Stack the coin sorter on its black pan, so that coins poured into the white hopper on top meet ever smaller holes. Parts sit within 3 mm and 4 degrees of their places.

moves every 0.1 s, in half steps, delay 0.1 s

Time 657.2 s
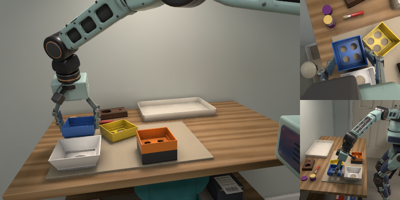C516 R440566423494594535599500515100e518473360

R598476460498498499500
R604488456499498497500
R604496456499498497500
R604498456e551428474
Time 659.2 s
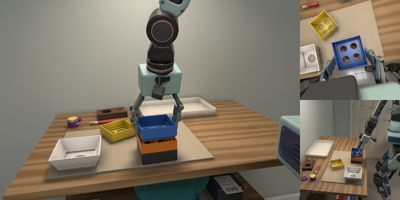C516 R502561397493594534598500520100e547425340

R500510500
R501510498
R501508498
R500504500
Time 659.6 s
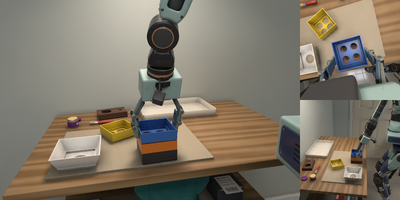C516 R502564397493594534598500520100e545426340

hold
hold
R500502500499500502522
hold
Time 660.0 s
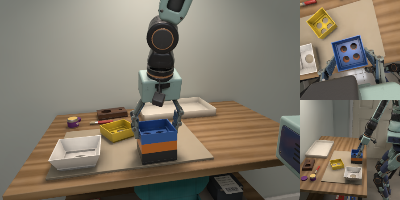C516 R502564397493594534598500520100e544426340

hold
R500500500
hold
hold
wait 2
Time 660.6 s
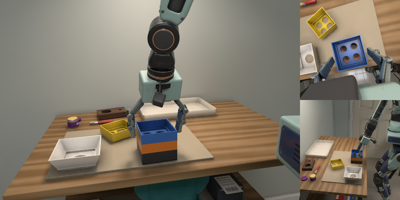C516 R502565397492594534598501520122e544426340

R497480501
R492462508
R477456527498494499500
R459464550497488497500
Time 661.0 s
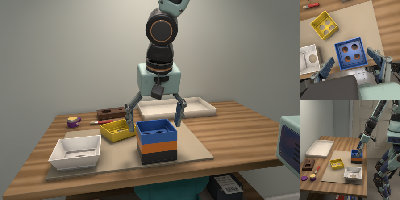C516 R501559398492594534598500521122e547424340

R445484566493482497500
R441502570493478497500
R443514571493476497500
R442516569492476499500
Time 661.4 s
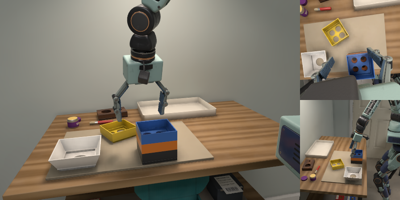C516 R489556412491595529594499535122e548428353

R442516569492476499500
R443516567492476499500
R444522565494478499500
R450526561496480500500
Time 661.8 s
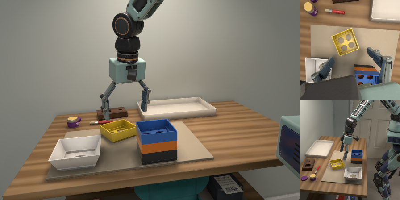C516 R477560427489597520586499551122e545441370

R463530545496486498500
R477532527498492499500
R488520512
R497506503
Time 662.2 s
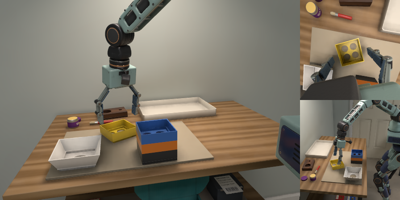C516 R470567436489598516581500559122e541455380

hold
hold
R498516499
R498534499
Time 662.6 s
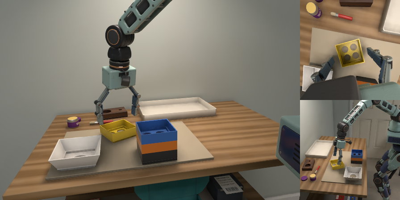C516 R470567436488598517581500559122e541456380

R498544499
R499542502
R502534501
R500520500
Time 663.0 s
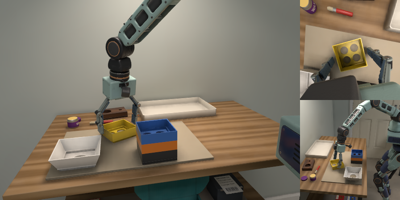C516 R470576436488598517581500559122e539460381

R500508500
R500502500
hold
hold
R500500500500500500472
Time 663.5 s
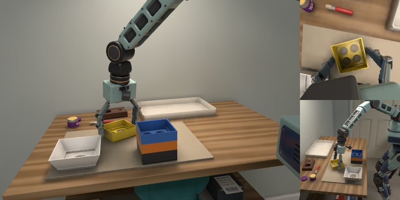C516 R470578436488598517581500559122e538462381

hold
hold
hold
hold
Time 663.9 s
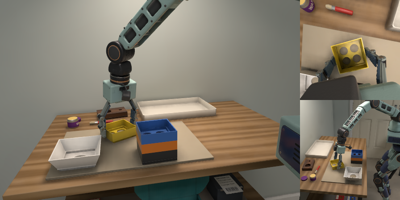C516 R469578436488598517581500559100e538462381

hold
R500496500
R500478500
R500454500500502500500
R504426495500506500500
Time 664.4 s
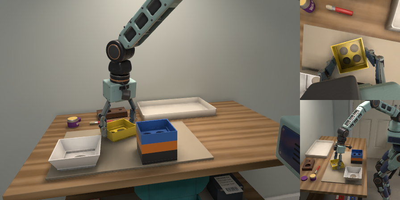C516 R469576436488598517581500559100e539461381

R509406489500512500500
R525410472500518500500
R541428455500522500500
R556452437498524499500
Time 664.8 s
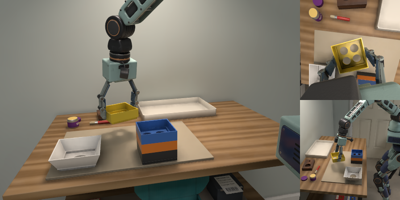C516 R472558433489598518586500551100e543448375

R566476428499524497500
R571490422499524497500
R569492421499524497500
R567494426498522499500
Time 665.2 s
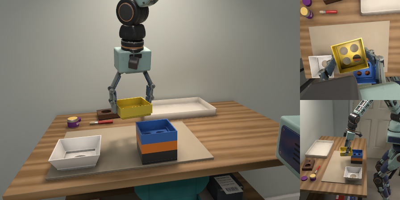C516 R486552418492598520594500535100e550432363

R562496431498518499500
R553496442499514497500
R536496457499508497500
R518500477
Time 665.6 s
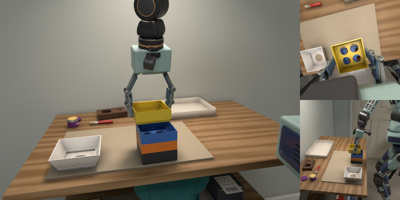C516 R499550403495598521598501521100e556423352

hold
hold
hold
R500512500
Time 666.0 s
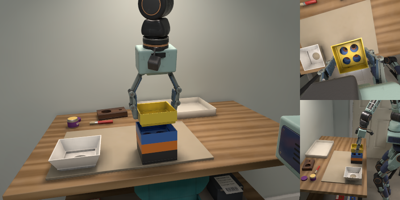C516 R502550400496598520598500520100e557422350

R500524500
R500526500
R501520498
R500514500
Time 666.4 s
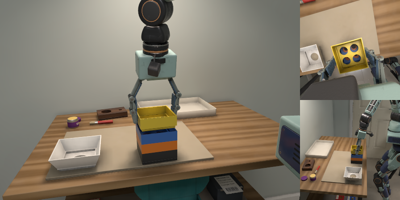C516 R502554400496598520598500520100e555423352

R500510500
R500510500
R500508500
R500504500
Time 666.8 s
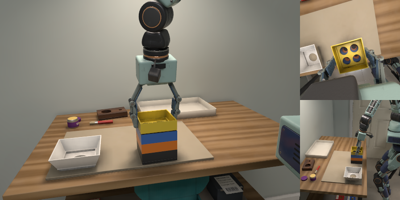C516 R502557400496598520598500520100e554424352

hold
hold
R500502500500500500522
hold
hold
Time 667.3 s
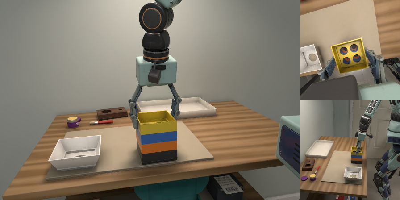C516 R502558400496598520598500520103e554424353

hold
hold
hold
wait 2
R496480500500500500516
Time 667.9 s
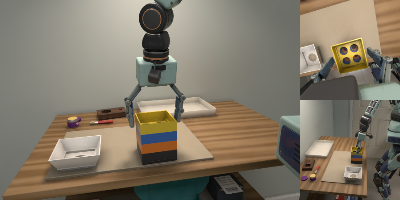C516 R502558400496598520598500520122e553425353

R484462497
R452462495
R418476493
R399496491501502498500
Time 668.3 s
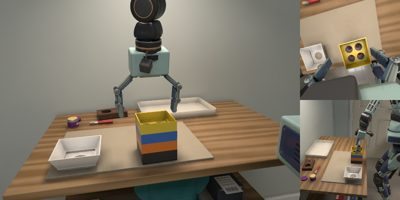C516 R495551399496598520598500520138e554424351

R396508490
R397512490
R397512490501502503500
R397514490
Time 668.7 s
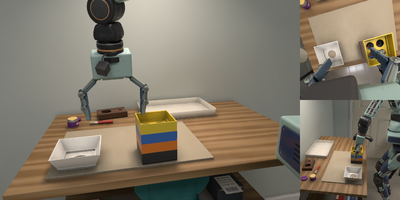C516 R472552397497598520598499519138e541433352

R397518490
R408532491
R424544493
R450548496501502503500
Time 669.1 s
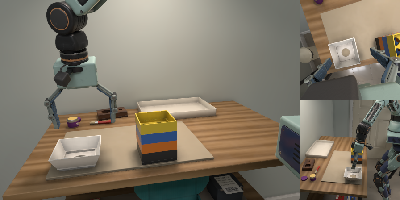C516 R452558395497598520598499518138e528447352

R474546500
R491528500
hold
hold
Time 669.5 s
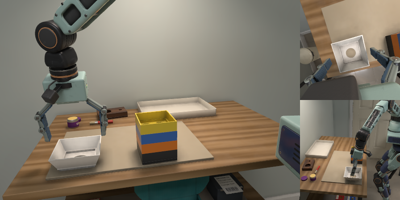C516 R446566394497598521599500517138e522457353

hold
R500516500
R500536500
R500548500
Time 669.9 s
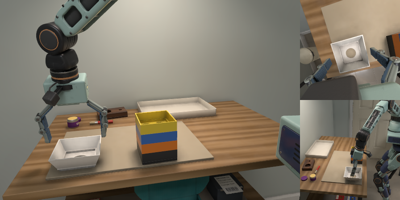C516 R446568394496598521599500517138e521457353

R500546500
R500534500
R500522500
hold
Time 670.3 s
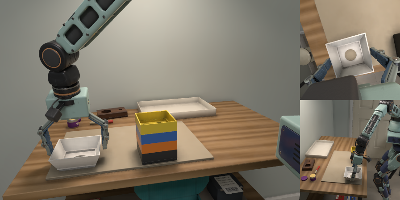C516 R446577394496598521599500517138e519463353

R500502500
hold
hold
R500500500500500500484
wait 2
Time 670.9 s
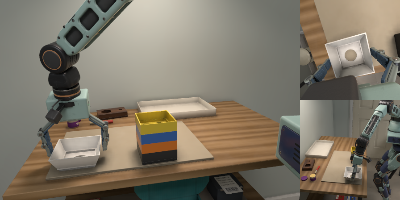C516 R446577394496598521599500517138e519463353

hold
hold
hold
R500490500
R500468500
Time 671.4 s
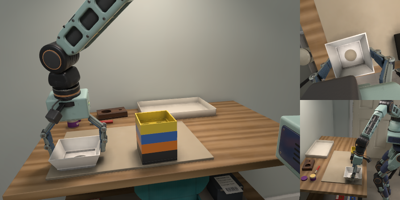C516 R446577394496598521599500517126e519463353

R503440499e517466505
R506414501e527450503
R523404503
R543406506498500499500
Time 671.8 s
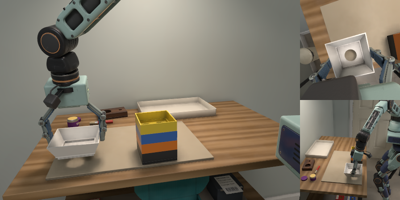C516 R447566394496598521599500517126e523456354

R567426507
R585446511499498497500
R597464512
R600472511
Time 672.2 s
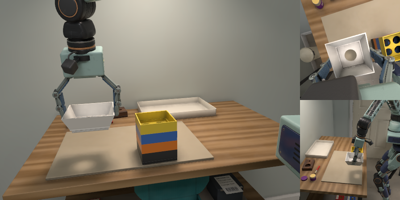C516 R460549396496598521598500518126e535439352

R604474512
R602474511498498499500
R599478512
R596480511
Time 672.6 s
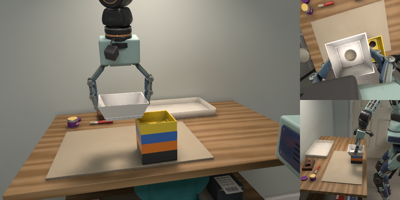C516 R482543399495598520598501519126e550426351

R579490508
R560506507
R537512505501500498500
hold
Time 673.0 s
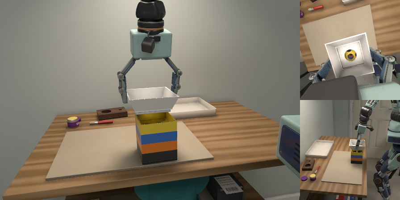C516 R500541401495598520598501520126e561419349

R502500501
hold
hold
R498512499
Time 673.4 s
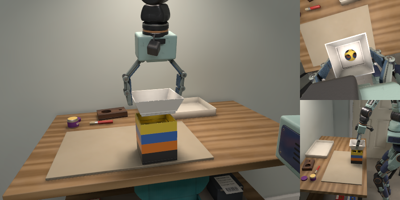C516 R502542401496598520598500520126e561419349

R498526499
R500528500
R500522500
R500514500
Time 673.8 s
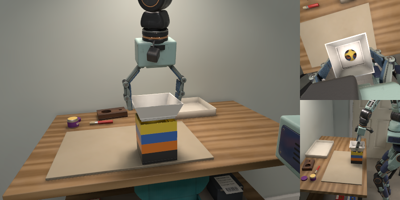C516 R502547401496598520598500520126e559420350

R500512500
R500510500
R500508500
hold
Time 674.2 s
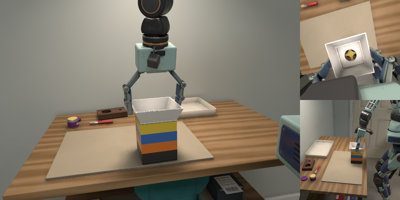C516 R502550401496598520598500520126e558421351

hold
R500504500500500500512
hold
hold
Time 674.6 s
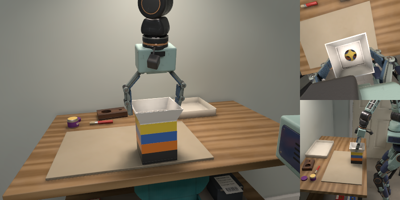C516 R502550401496598521598500520128e558421351

hold
hold
hold
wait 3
Re509500510
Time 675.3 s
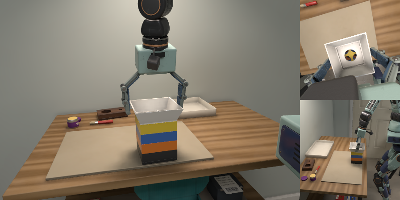C516 R502550401496598521598500520138e557422351

hold
R502494501e514498513
R501478498
R502458494
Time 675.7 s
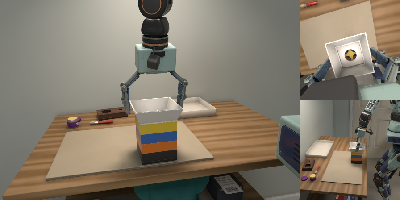C516 R502549401496598521598500520138e559422353

R502438479
R505428467
R508430457
R508438457
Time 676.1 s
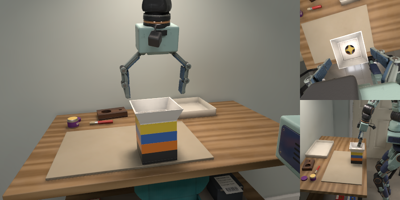C516 R503536396496598521598500520138e566417348

R508452462
R506468472
R501486487
R499498497
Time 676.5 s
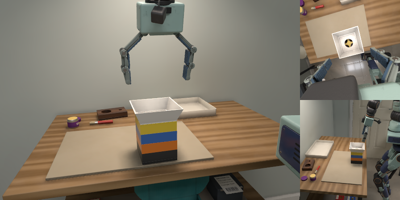C516 R504526389496598521598500520138e573412340

hold
hold
hold
hold
